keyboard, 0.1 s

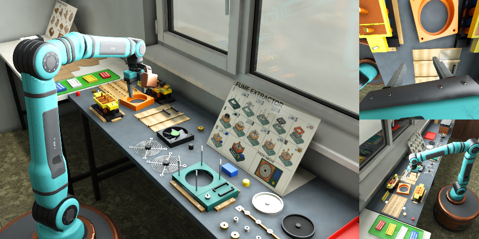R -217 773 1625, -1 100 1, 70 0 72, 68. Base. Camera 894, -1 49 87, 100 2 0

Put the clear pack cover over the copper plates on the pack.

> d28 f9 s1 e2
